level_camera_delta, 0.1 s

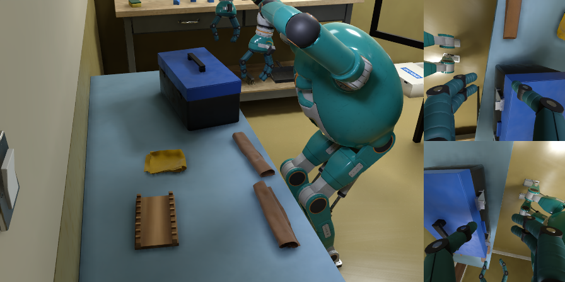R 53 562 1805, -3 93 -38, 92 17 35, 59, tips 0 -39 146, 12 38 147, -12 37 147. L 148 599 1483, -20 98 -8, -92 -22 -33, 59, tips 0 39 146, 12 -38 147, -12 -38 147. Base. Camera 788, 0 51 86, 100 0 0

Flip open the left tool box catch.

R499520492500500500501t500500500i500500500m500500500 L499498536499498503501t500500500i500500500m500500500 B500500500
